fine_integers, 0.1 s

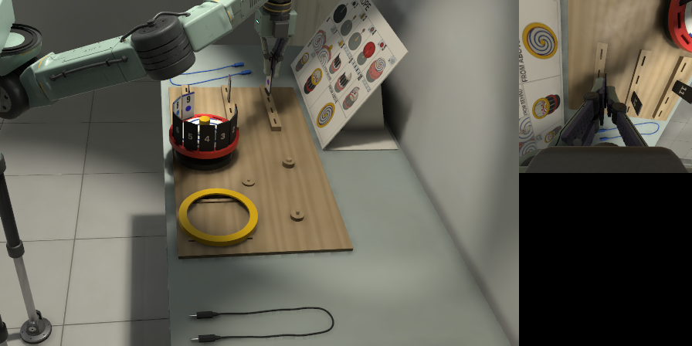R 784 117 147, 1 0 -100, -99 -15 -1, 2. Base. Camera 509 -1136 826, 17 77 -61, 99 -15 9
78351,11742,14743,-23737,20491,-57,185,0,0,0

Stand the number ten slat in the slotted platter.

74219,9567,17255,-27006,16129,-5,0,5,0,-1
